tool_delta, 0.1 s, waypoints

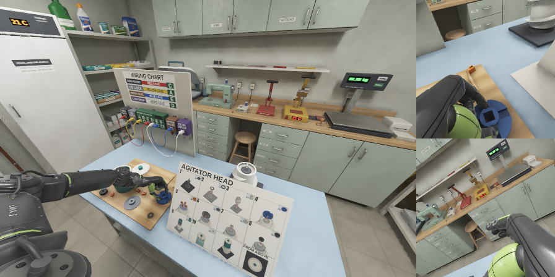R 505 180 144, -60 38 70, 77 4 63, 96, tips 15 -12 123, 21 106 124, 4 106 125, -13 107 122, -28 104 102. L -229 618 449, 40 88 -26, -56 1 -83, 15, tips 15 -25 124, 15 -66 125, 6 -44 67, -10 -40 59, -21 -41 53. Base. Camera 650, 0 53 85, 100 0 0

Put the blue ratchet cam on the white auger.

R500500500 L506499488500499500486t502481494i503519494m500500497r500499498l500500498 B500499501
